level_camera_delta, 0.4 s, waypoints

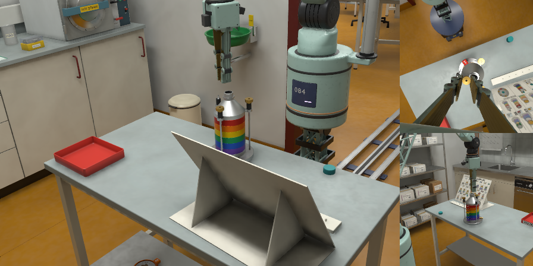R 51 455 1381, 1 100 -1, 34 -1 -94, 26. Base. Camera 756, -3 44 90, 100 6 0

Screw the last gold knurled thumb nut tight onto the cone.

R478535529500467501490 B500500500
